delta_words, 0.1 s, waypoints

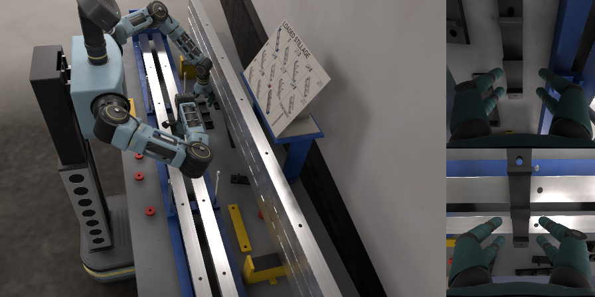R -72 1112 1042, 0 100 0, -27 0 96, 56, tips 19 -36 131, 19 36 131, -19 36 131, -19 -36 131. L -11 1198 1397, 0 100 0, -97 0 -25, 55, tips 19 36 131, 19 -36 131, -19 -37 132, -19 36 131. Base. Camera 1265, 6 74 67, 100 -8 0

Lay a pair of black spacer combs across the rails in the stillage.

R right 2 down 29 away 1 tipaway 0 open 1t500500500i500500500m500500500r500500500 L right 11 down 28 away 3 tipaway 0 open 1t500500500i500499500m500500500r500500500 B500500500
